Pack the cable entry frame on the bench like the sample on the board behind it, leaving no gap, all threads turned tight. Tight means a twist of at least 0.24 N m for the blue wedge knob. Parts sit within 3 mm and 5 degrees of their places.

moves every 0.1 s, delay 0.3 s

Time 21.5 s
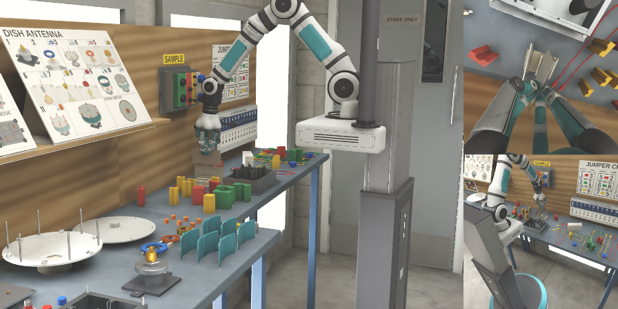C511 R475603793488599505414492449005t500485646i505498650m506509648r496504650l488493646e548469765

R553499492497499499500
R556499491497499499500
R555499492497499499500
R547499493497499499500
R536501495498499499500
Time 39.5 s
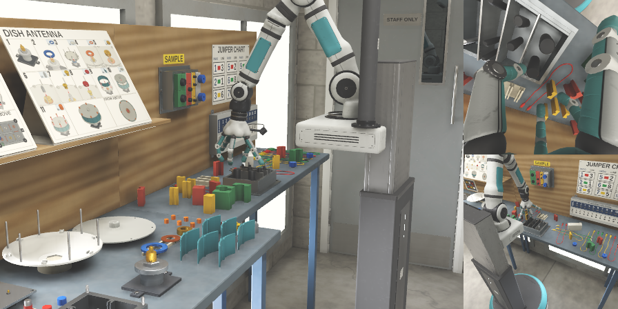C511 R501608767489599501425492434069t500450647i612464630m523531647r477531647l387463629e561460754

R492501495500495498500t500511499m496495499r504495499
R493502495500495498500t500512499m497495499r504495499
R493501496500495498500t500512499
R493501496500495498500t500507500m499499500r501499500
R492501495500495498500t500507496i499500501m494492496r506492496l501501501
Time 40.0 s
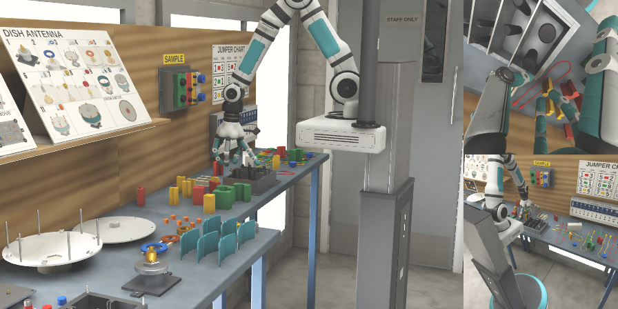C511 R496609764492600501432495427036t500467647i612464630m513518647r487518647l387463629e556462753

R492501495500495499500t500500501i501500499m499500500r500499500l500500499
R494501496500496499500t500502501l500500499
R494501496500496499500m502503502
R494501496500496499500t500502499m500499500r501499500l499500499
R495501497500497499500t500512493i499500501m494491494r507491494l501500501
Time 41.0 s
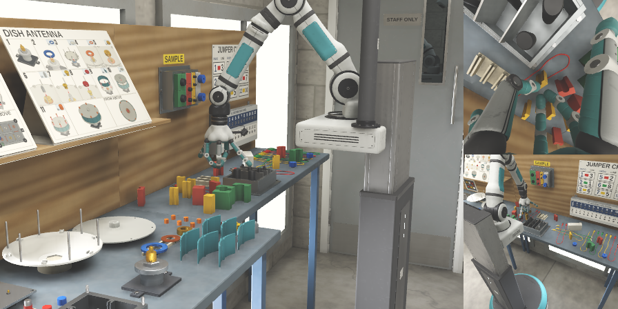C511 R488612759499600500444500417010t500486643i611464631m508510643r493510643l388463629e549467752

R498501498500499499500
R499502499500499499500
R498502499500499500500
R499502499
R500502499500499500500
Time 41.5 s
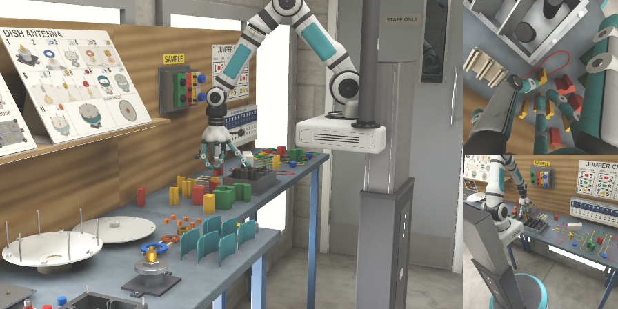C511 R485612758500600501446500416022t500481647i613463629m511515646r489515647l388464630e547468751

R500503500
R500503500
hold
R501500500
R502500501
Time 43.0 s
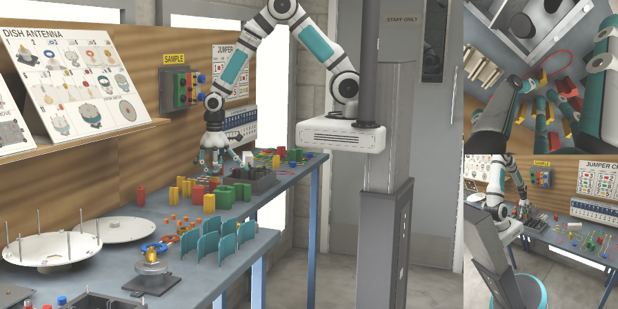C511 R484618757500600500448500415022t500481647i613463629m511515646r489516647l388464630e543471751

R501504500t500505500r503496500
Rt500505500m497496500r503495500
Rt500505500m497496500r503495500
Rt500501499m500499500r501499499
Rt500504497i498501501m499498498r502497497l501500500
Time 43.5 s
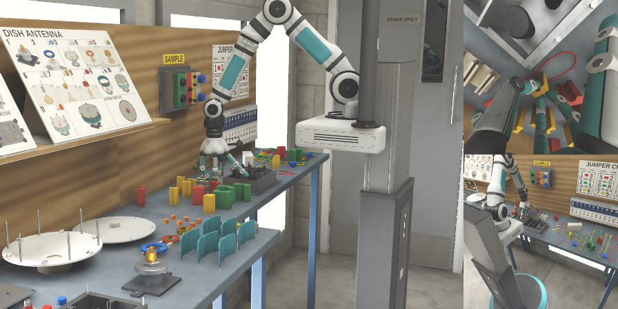C511 R484623758500600500448500415015t500485647i613463629m509513646r491513647l388464630e539474752

Rt500505496i496501504m499498497l503501503
R501497500t500506497i494502505m498497498r502496498l505501504
R501488500i496501504r503496498l504501503
R501478501i497501503
R501467501i495502504l504502503
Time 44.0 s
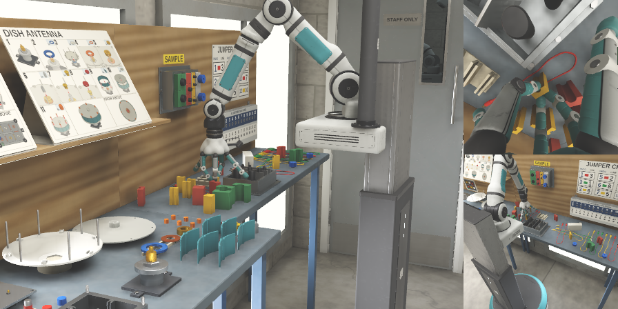C511 R484623758500600500448500415011t500487646i610464632m508511646r493511646l391464632e539474752

R502461501i497501503r502496498l505502504
R504462501i499501501l506502504
R506468503
R514478508
R524488513500499500500l502501501
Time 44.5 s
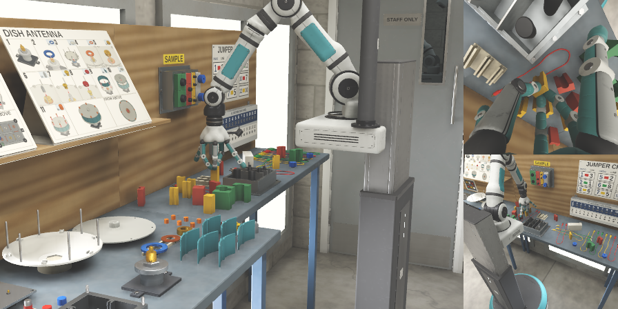C511 R484610758500600500448500415009t500488646i602467638m508511646r493510646l396466637e548467751

R534495519500497500500
R542498523500496500500
R546499526500496500500
R546499526500495500500
R546499526501495500500
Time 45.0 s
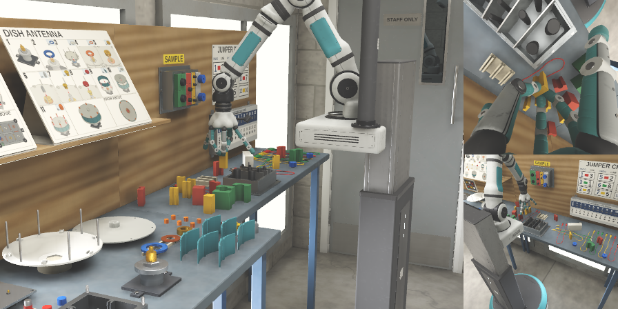C511 R494600763500600500449500414009t500488646i604467637m508511646r493510646l402468640e560460752

R546499525501495499500
R542499523500496499500
R537500520500497500500
R525501514
R514502508
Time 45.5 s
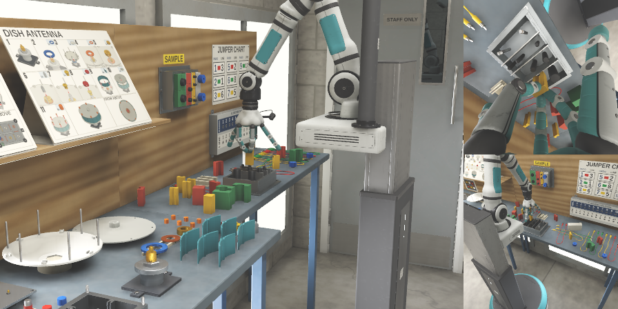C511 R519600777500600500457500410009t500488646i604467637m508511646r493510646l402469640e575455755

R506504503
R502505501501500499500
R500504501
hold
R501500500
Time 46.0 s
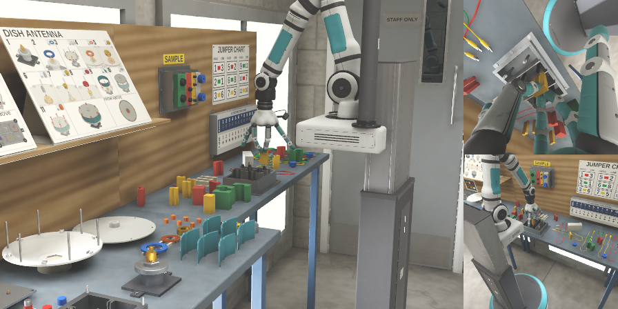C511 R530601784499600500460499408009t500488646i604467637m508511646r493510646l402469640e580453756

hold
hold
hold
R501500501499498500500
R500502500498497499500
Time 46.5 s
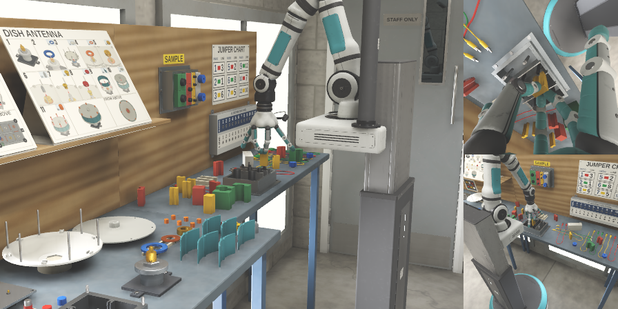C511 R530602784500600500460500408009t500488646i604467637m508511646r493510646l402469640e578454757

R500506500
R501509500
R501510500500499500500
R502511500
R501513501
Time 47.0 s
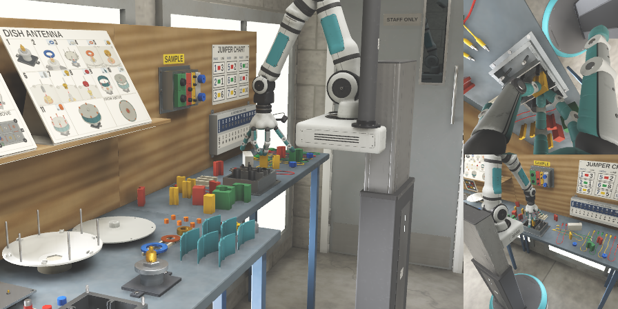C511 R530604783501600499462499407009t500488646i604467637m508511646r493510646l402469640e576455758

R501515501
R501514500
R501511500
R501506500
hold
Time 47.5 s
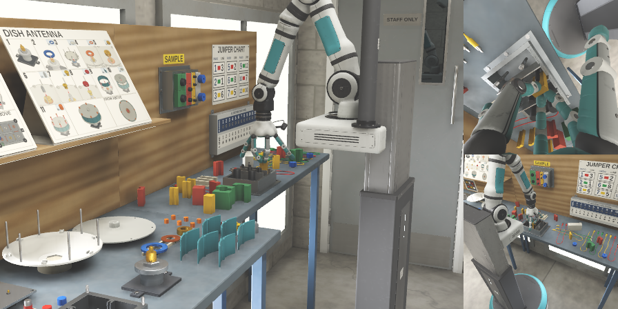C511 R530612784502600499463499407009t500488646i604467637m508511646r493510646l402469640e569457762

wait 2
R502500500t500502499m499498499r501498499
R501501500t500501500m500499500r500499500
Rt500499500m500501500r500501500
Rm501501500r499501500
Rt500499500m501501500
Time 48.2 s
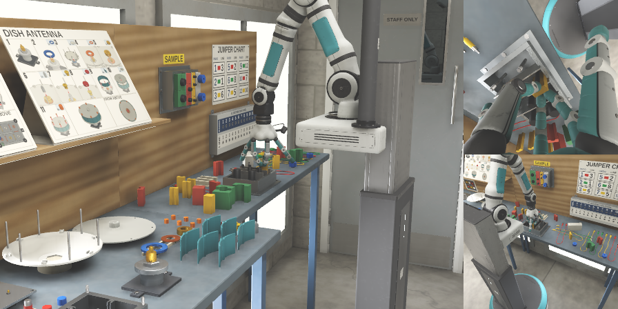C511 R530614783501600499463499407009t500488646i604467637m508511646r493510646l402469640e566459764

R502498501t500498500m501502500r499501500
R501492500t500496500m502503500r498503500
R499486496t500498500m500500499r499501500
R495487487t500495500i501500499m502502500r497504500l498499499
R491493478500500501500t500496500i505498496m502503500r497504500l492497494
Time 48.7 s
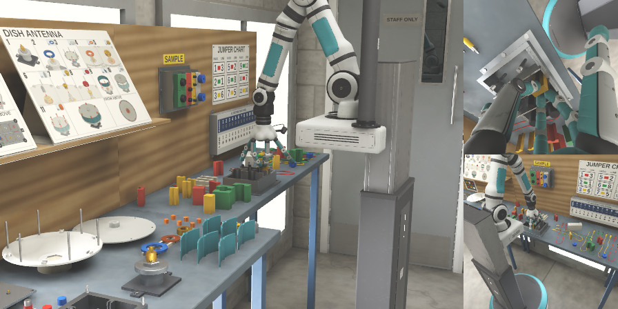C511 R530614783501600499463499407012t500486646i604467637m509512646r492511646l402469640e566459764

R484498467499499502500t500496500i506498495l489496492
R479500457499499502500i507497494r498502500l489496492
R477501453499499502500
R477502452499498503500i503499497m501501500l495499496
R477502453499498503500
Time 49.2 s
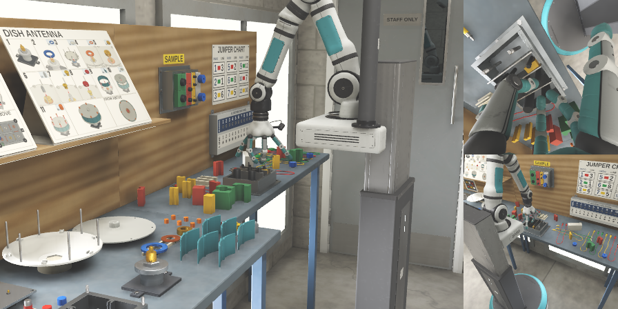C511 R525610774500600499464499407022t500480646i608465634m511515646r489516646l396466636e569457757

R477501453498498503500
R478501452498498503500i503499497
R477501452498499504500l499499499
R477502453499499504500
R477501453499498503500
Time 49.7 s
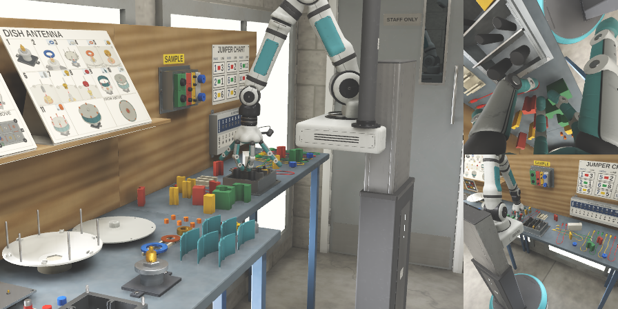C511 R512611748496600498467497406025t500480646i611464631m512517646r488517646l388464630e563458747

R477501453499498503500
R478501454
R481501460498499502500
R485502469
R491505481499499501500
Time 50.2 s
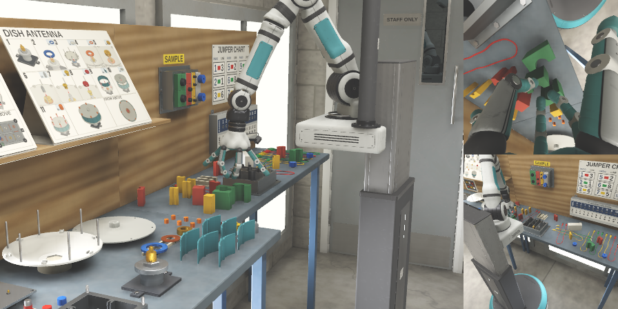C511 R500612724491600497470495405025t500480646i612464630m512517646r488517646l387463629e556462735

R496509491
R499510497
R500507500
hold
R502500501
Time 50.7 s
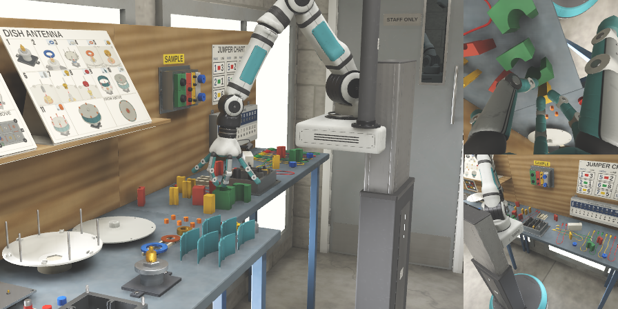C511 R492615706489599496471493404025t500480646i612464630m512517646r488517646l387463629e551467728

hold
hold
R501504500
R501509500
R501511501
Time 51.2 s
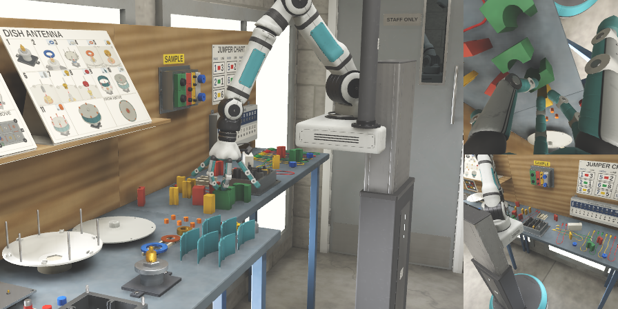C511 R492617706489599496471493404025t500480646i612464630m512517646r488517646l387463629e549468727

R501511501t500501500i501499499r500499500
R501507501t500505500m498497500r502496500
R502504501
Rt500505500r503496500
Rt500505500m498497500r503496500
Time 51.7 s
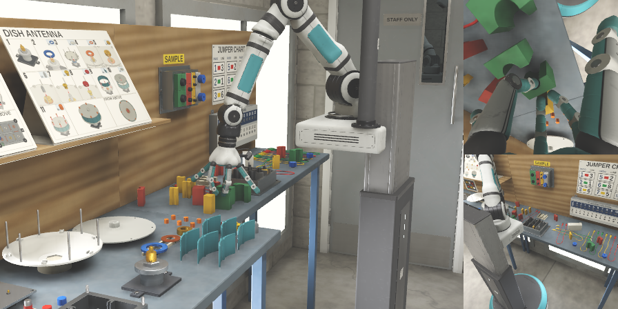C511 R491623706489599496471493404024t500480646i612464630m512517646r488516646l387463629e546471726

R501499500t500499500m498497501r501500500
Rt500499500
Rt500504498m499499499r502497498l501500500
R501497500t500507497i497501503m499498498r503495498l503501503
R501487501i495502505l505502505
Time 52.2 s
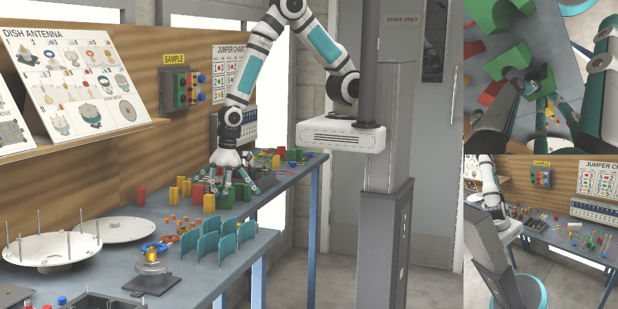C511 R492623706489599496471492404017t500484647i613463629m510513647r491513647l387463629e545472726

R501475501i494502506l506502505
R502464501i494502505l506502505
R502458501
R503461504l505502504
R505469509
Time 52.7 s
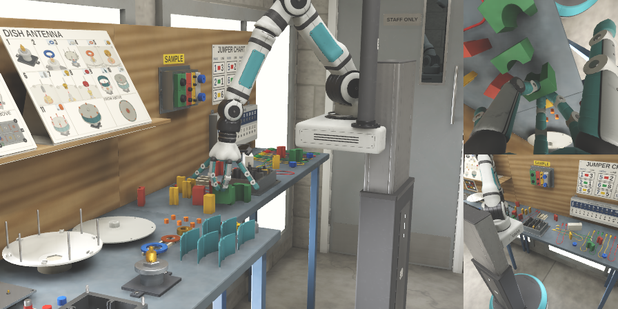C511 R492616706489599496471492404015t500485647i608465634m509513646r492513647l393465634e549469727

R509481519500501500500
R514490530501502500500
R520496541501503500500
R523499548501503499500
R524500551502504499500t500505498i502499498m500497499r501495498l501500500
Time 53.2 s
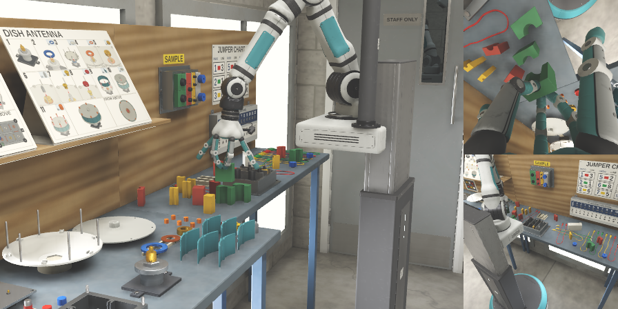C511 R494600713488599496470492405015t500485647i602467639m509513646r492513647l398467639e562459733

R524499550502504499500
R524499550502504499500
R523499550503504500500m500497498l503501502
R522499547503503500500
R520500542502502499500
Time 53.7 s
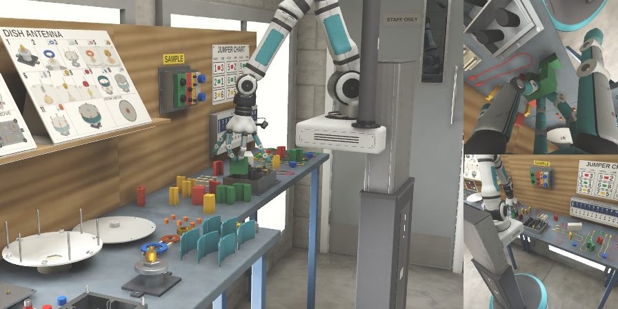C511 R506600739490599498464495407015t500485647i600467640m509513646r492512647l400467639e571455743

R514501530
R508502517
R503503507
R502505502
R501504501
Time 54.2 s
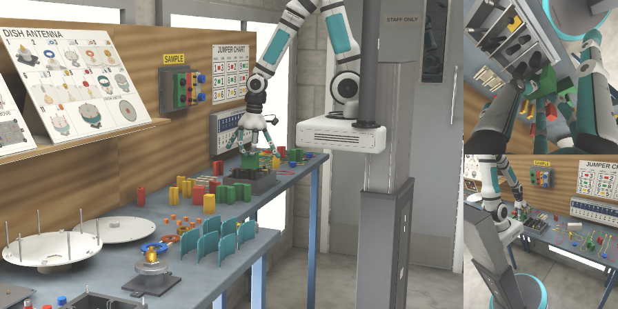C511 R516600760490599501460497408014t500485647i599467640m509513646r492512647l403468641e578453749

hold
hold
Rm500498499
hold
hold
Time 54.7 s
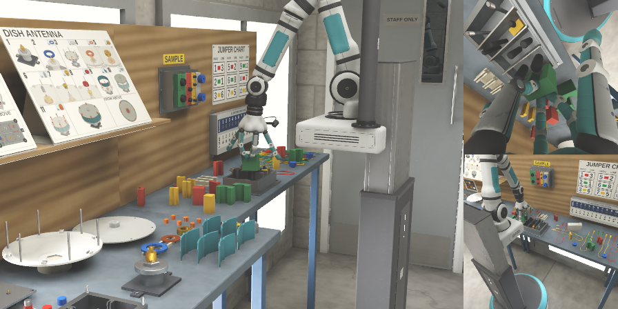C511 R516602761490600502460498408014t500485647i599467640m509513646r492512647l403468641e576454750

hold
hold
R501500501
hold
hold
Rm501498500r501495497
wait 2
R502501501503500503500
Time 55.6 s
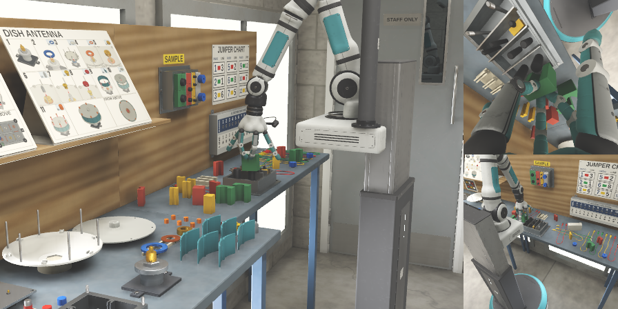C511 R516603761490600502460498408015t500485647i599467640m510513646r492512647l403468641e575454750

R502502501506499505500
hold
R501500500
R502503501
R502507501
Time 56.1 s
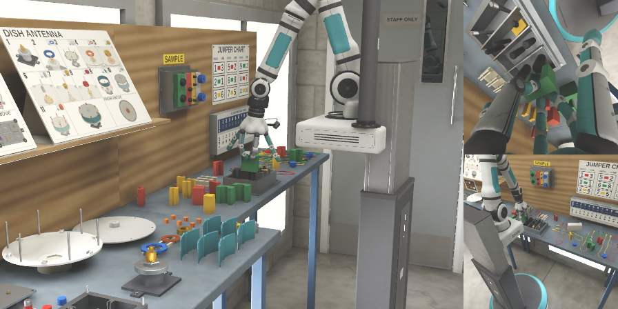C511 R516603761486599507461501408015t500485647i599467640m510513646r492512646l403468641e576454749

R501510500
R501511500
R501512501
R501513501501500501500
R501513501t500506497r500496499
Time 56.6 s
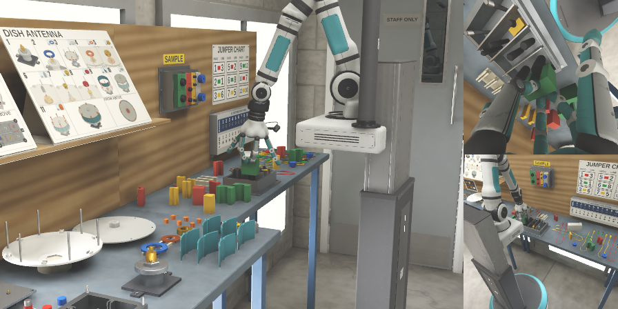C511 R516607761486599507461501408015t500485647i599467640m510513646r492512646l403468641e572455749

R501511500
hold
R501501501
hold
hold
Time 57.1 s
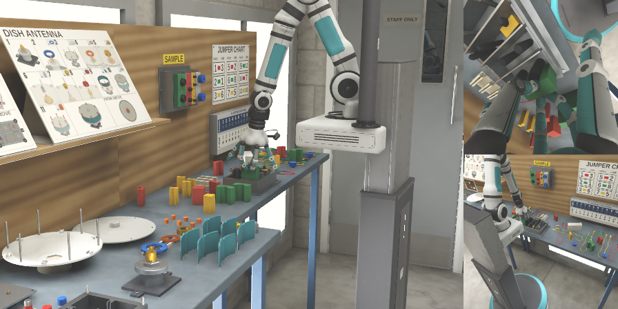C511 R516614761486599508461502408015t500485647i599467640m510513646r491512647l403468641e564458751

R501499501t500505497i504499497m500499499r501496498
R501500501t500502499i501500499m500499500r500499499
Rt500499500i501500500m501500500r500501500
Rm501500500r499501500
Rt500498500i502499499m501501500
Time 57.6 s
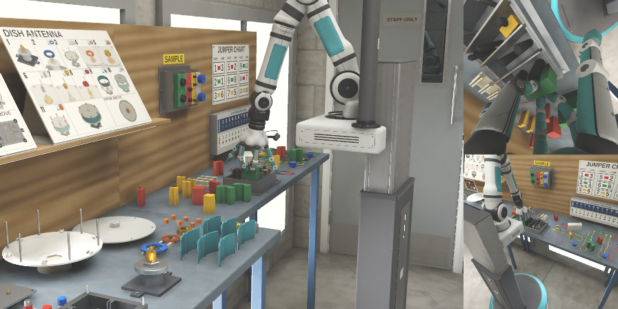C511 R516615761485599508461501408015t500485647i599467640m510513646r491512647l403468641e563458751

R501498500t500499500m500500499
R501491499499504500500t500498500m501501500r499501500
R500485496498511500500t500495500i505499496m503504500r497504500l494498496
R499488491496524501500t500496500m502503501l489497492
R498494487494536501500i511497491l488496491
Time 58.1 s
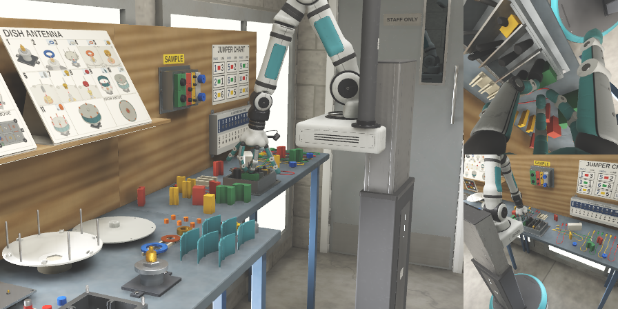C511 R516614761486599508460501408018t500483647i599467640m511514646r490513647l403468641e564458751

R497499486493542501500r499501500l490497492
R497500487493543501500
R498501488494543501500i506498495m499500500l496499496
R499501489494542500500
R498501490494542500500
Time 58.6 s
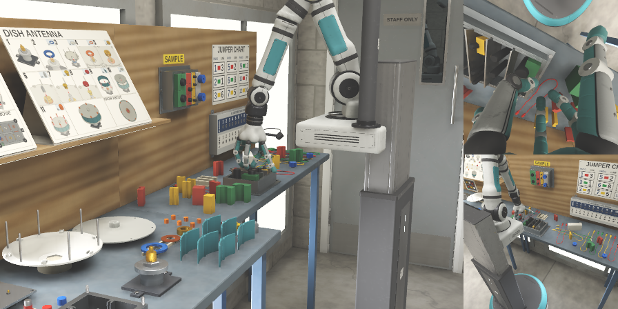C511 R515610755488599506416493446026t500479647i604466637m513517647r488517647l391465632e567457748

R498500490495543500500i504499497
R498500490495543500500i504499497
R498501490495542501500
R499501490496542500500i503499497
R499500490496542499500i503499497
